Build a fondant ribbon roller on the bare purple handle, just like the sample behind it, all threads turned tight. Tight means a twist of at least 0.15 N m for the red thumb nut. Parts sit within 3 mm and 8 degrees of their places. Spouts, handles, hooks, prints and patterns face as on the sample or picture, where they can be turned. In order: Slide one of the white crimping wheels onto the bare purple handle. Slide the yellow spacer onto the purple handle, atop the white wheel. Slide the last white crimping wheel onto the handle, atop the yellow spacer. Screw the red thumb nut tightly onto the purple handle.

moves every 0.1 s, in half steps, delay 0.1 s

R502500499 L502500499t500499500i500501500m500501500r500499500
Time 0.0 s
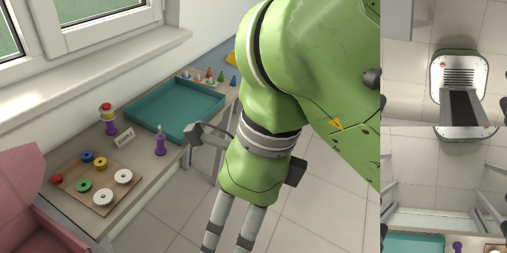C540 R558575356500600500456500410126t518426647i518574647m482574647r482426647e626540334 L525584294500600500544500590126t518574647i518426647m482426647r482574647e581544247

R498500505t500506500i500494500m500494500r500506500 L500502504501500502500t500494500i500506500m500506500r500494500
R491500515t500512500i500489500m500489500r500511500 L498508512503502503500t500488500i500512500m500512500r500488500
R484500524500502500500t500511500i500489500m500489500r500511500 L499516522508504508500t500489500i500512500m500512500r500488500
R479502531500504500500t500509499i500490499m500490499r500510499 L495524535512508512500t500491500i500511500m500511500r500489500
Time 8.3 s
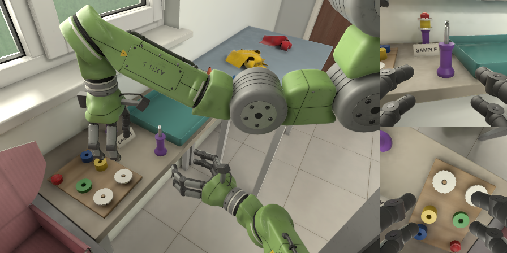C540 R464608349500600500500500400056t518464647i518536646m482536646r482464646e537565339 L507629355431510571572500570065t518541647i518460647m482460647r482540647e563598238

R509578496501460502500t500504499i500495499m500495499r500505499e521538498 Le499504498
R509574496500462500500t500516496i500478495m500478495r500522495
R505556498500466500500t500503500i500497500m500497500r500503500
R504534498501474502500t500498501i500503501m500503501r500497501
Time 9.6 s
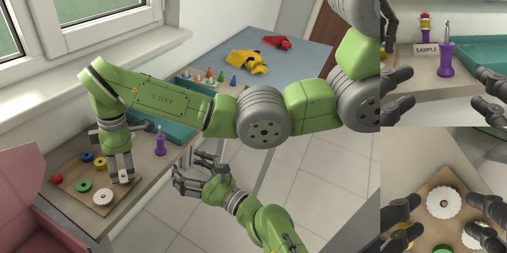C540 R465627349500600500534500406046t518469647i518531647m482531647r482469647e541574339 L507629355431510571572500570065t518541647i518460647m482460647r482540647e563599238

R501530497
R502520499
R502508499
hold
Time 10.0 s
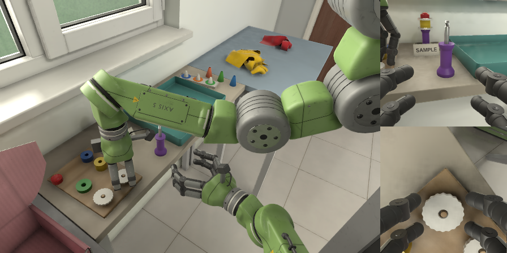C540 R465634349500600500534500406046t518469647i518531647m482531647r482469647e541576339 L507629355431510571572500570065t518541647i518460647m482460647r482540647e563599238

hold
Rt500505500i500495500m500495500r500505500
hold
Rt500505500i500495500m500495500r500505500
Rt500505500i500495500m500495500r500505500
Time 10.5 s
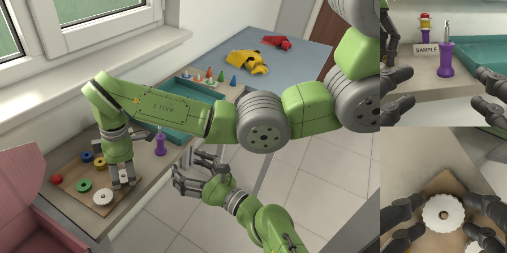C540 R465634349500600500534500406040t518473647i518528647m482528647r482472647e542576339 L507629355431510571572500570065t518541647i518460647m482460647r482540647e563599238

Rt500505500i500495500m500495500r500505500
Rt500505500i500495500m500495500r500505500
Rt500500499i500499500m500501500r500505500
Rt500504498i500495498m500494498r500505498
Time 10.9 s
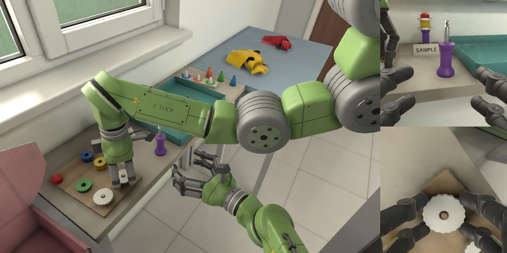C540 R465634349500600500534500406031t518477647i518524647m482524647r482477647e542576339 L507629355431510571572500570065t518541647i518460647m482460647r482540647e563599238

Rt500510497i500487496m500486496r500512496
Rt500515495i500479492m500478492r500518493
R502492499r500519493
R502482499
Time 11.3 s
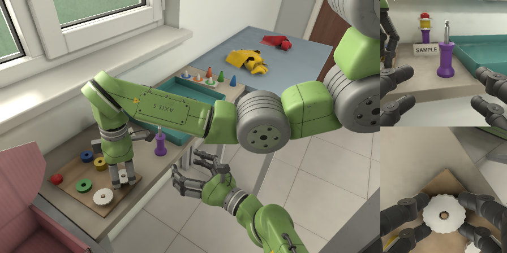C540 R465634349500600500534500406029t519478646i518522646m482523646r482478646e542576339 L507629355431510571572500570065t518541647i518460647m482460647r482540647e563599238

R501464497
R501442497i500482494
R503422501500498500500
R508404508
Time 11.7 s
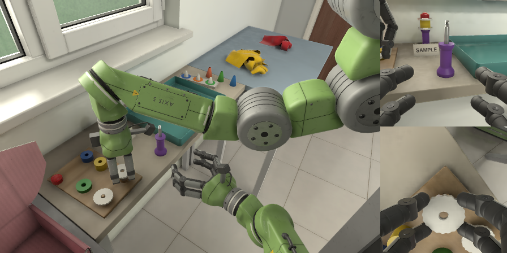C540 R465627348500600500534500406028t519478646i518522646m482522646r482478646e541574339 L507629355431510571572500570065t518541647i518460647m482460647r482540647e563599238

R522410525500500500500
R542434551
R559464575e534484513
R567490584e536504513
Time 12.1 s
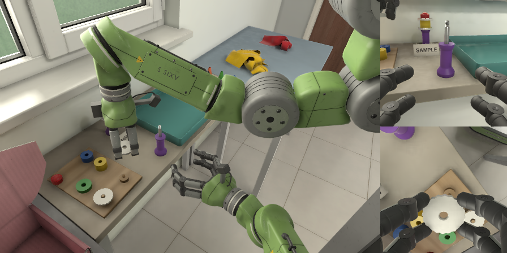C540 R470609354499600500534500406028t519478646i518522646m482522646r482478646e544566340 L507629355431510571572500570065t518541647i518460647m482460647r482540647e563599238

R565504583e534510509
R559508575e529506507
R547506558e521502504
R532504538e512504503
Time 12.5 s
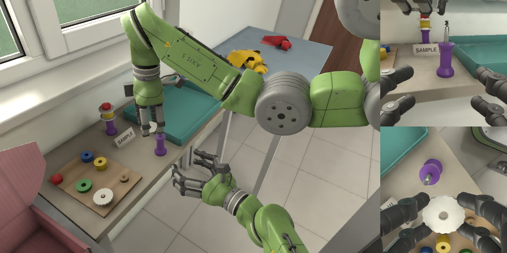C540 R483608371499600499534500406028t519478646i518522646m482522646r482478646e551567342 L507629355431510571572500570065t518541647i518460647m482460647r482540647e563599238

R518502521e505506502 Le500500500
R509500507
hold
hold
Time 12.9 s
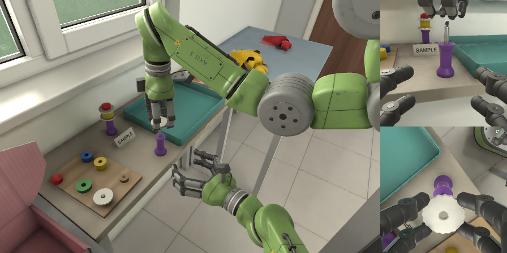C540 R487609377499600500534500406028t519478646i518522646m482522646r482478646e553568343 L507629355431510571572500570065t518541647i518460647m482460647r482540647e563599238

hold
R502504499
R500510500
R500514500
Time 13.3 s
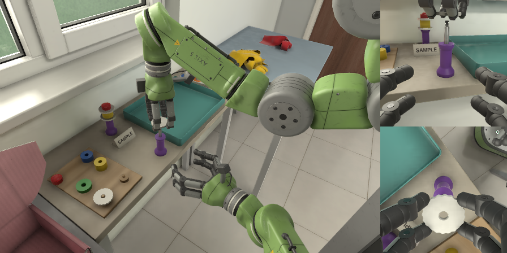C540 R487610377500600500534500406028t519478646i518522646m482522646r482478646e553568343 L507629355431510571572500570065t518541647i518460647m482460647r482540647e563599238

R501518497
R501524497
R502530499
R502534499
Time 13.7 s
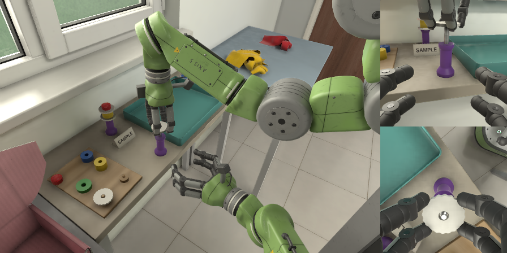C540 R487615377500600500534500406028t519478646i518522646m482522646r482478646e553570342 L507629355431510571572500570065t518541647i518460647m482460647r482540647e563599238

R502536499
R501528497
R502518499
R501508497
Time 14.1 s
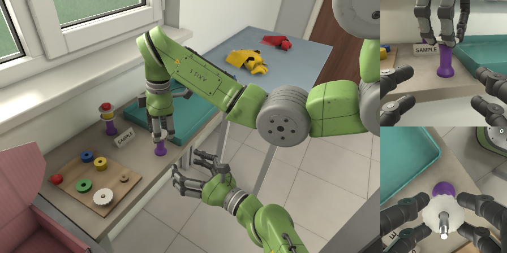C540 R487621377500600500534500406028t519478646i518522646m482522646r482478646e554574342 L507629355431510571572500570065t518541647i518460647m482460647r482540647e563599238

Ri501482494m501481493r501519493
hold
R504500498
Rt499510497i501486496m501485496r501514495
R502500499500498500500t500504499i500495499m500495499r500505499
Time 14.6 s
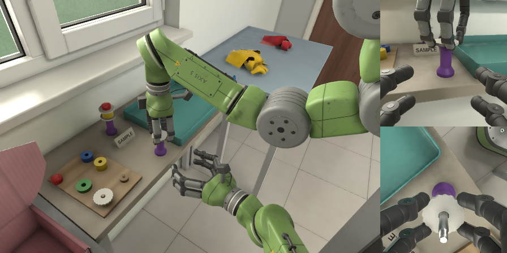C540 R487622377500600500534500406028t519478646i518522646m482522646r482479646e554575342 L507629355431510571572500570065t518541647i518460647m482460647r482540647e563599238

Rt500499500i500501500m500501500r500499500
R502500499500496500500t500499500i500501500m500501500r500499500
Rt500498500i500501500m500501500r500498500
R502500499500496500500t500498500i500502500m500502500r500498500
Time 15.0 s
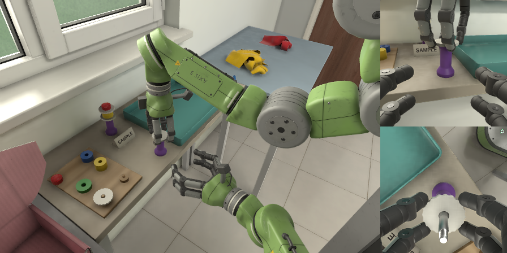C540 R487622377500600500536500407032t519477646i518524646m482524646r482477646e554575342 L507629355431510571572500570065t518541647i518460647m482460647r482540647e563599238

R501498497t500495500i500505500m500505500r500495500
R501486497t499495500i500505500m500505500r500494500
R502472499m500503500r500496500
R502448499
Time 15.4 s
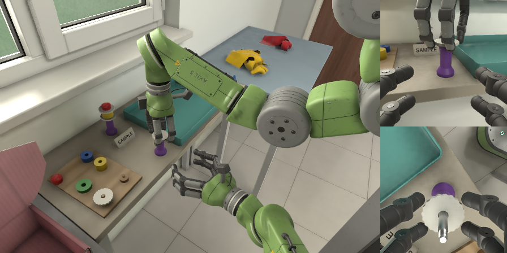C540 R487621377500600500538500407042t519471646i518529646m482529646r482471646e554574342 L507629355431510571572500570065t518541647i518460647m482460647r482540647e563599238

R497428497500496500500
R478426484500478500500
R454442470500460500500
R429478457500442500500e449484507 Le500498500
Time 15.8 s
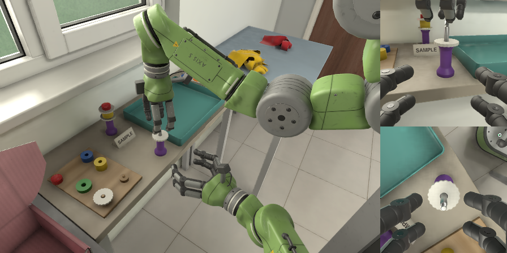C540 R485609376500600500544500410043t518470646i518530646m482529646r482471646e552567343 L507629355431510571572500570065t518541647i518460647m482460647r482540647e563599238

R414512448500430500500e439496505
R408528444500424500500
R408532444501422502500
R410534443499424503500
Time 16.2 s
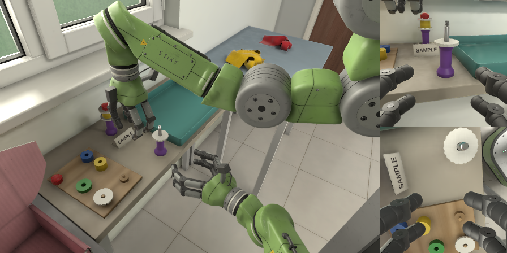C540 R466609365501600500585499447043t518470646i518530646m482529646r482471646e535564344 L507629355430510571572500570065t518541647i518460647m482460647r482540647e563599238

R416538447499428503500
R436548458499440503500
R457560471500458504500
R478552485500478504500
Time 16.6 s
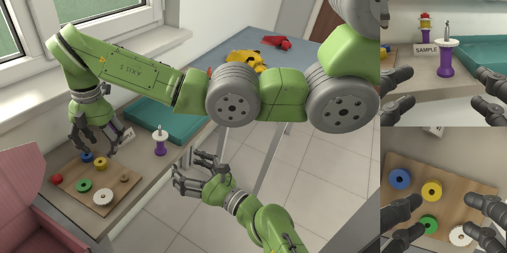C540 R451617356502600500599498489043t518470646i518530646m482529646r482471646e525564343 L507629355430510571572500570065t518541647i518460647m482460647r482540647e563599238

R493534494
R501516497
hold
R502500499
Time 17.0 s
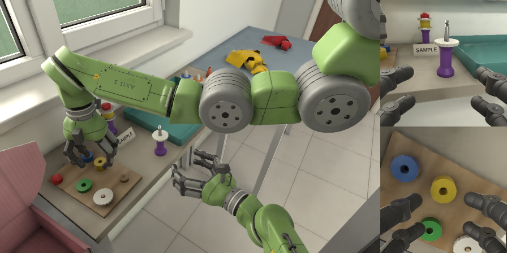C540 R448625354500600500600500498043t518470646i518530646m482529646r482471646e524567342 L507629355431510571572500570065t518541647i518460647m482460647r482540647e563599238

hold
hold
hold
R502508499
R502518499
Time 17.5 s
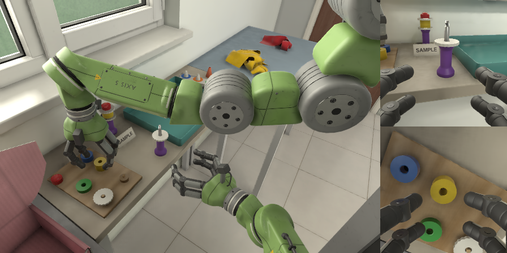C540 R447626354500600500600500498043t518470646i518530646m482529646r482471646e524568342 L507629355431510571572500570065t518541647i518460647m482460647r482540647e563599238

R502528499
R502534499
R502532499
R502522499
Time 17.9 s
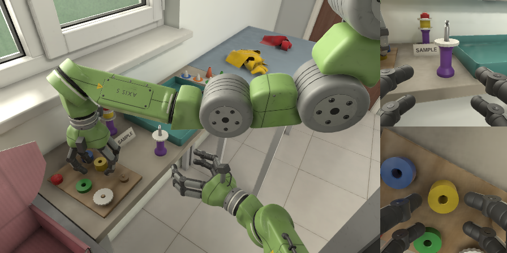C540 R447632354500600500600500498043t518470646i518530646m482529646r482471646e524570342 L507629355431510571572500570065t518541647i518460647m482460647r482540647e563599238

R502510499
hold
hold
Rt500502500i500498500m500497500r500502500
Rt500508500i500492500m500495500r500508500
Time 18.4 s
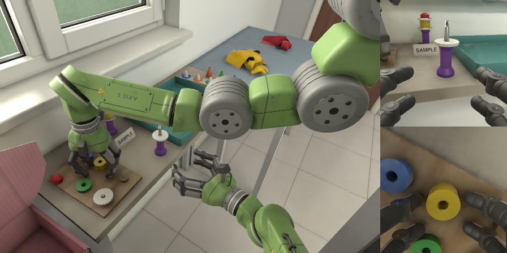C540 R447635354500600500600500498043t518470646i518530646m482529646r482471646e524571342 L507629355431510571572500570065t518541647i518460647m482460647r482540647e563599238

Rt500510500i500490500r500510500
Rt500505500i500496500m500495500r500504500
Rt500499500i500501500m500495500r500504500
Rt500499500i500501500m500495500
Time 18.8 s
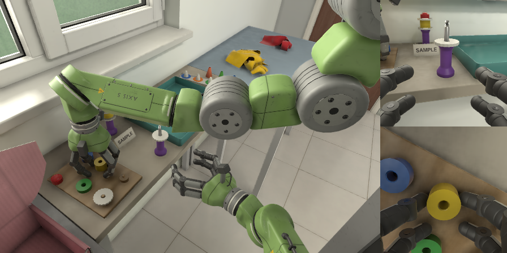C540 R447635354500600500600500498032t518477647i518524647m482523646r482478646e524571342 L507629355431510571572500570065t518541647i518460647m482460647r482540647e563599238

Rt500506498i500492498m500495498r500506498
Rt500514496i500481494m500485495r500516494
Rt500521492i500471488m500476489r500525488
Rt500521492i500470487m500478490r500522490
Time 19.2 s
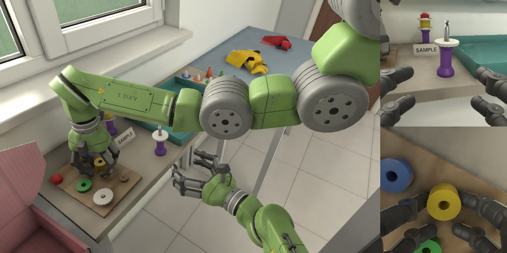C540 R447635354500600500600500498028t518479646i518522646m482513643r482489643e524571342 L507629355431510571572500570065t518541647i518460647m482460647r482540647e563599238

R502496499t500521492i500470487m500487494r500514494
R502488499t500518493i500474490m500492497r500508498
R502474499t500516495i500477492m500495499r500504499
R502454499t500513496i500481494m500498500r500501500
